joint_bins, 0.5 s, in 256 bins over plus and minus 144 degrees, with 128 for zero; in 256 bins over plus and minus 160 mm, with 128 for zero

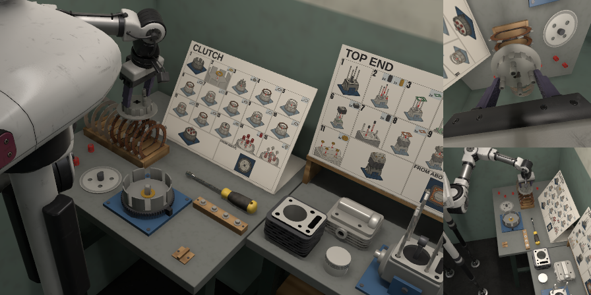R joints -65 108 92 108 -93 -90 56, 719 137 987, 5 26 -96, -99 15 -1, 67. Torso joints 651. Base. Camera -182 -522 1643, 74 33 -59, 45 -89 6

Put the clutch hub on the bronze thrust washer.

128 131 124 142 118 126 92 133 127 128 128 128
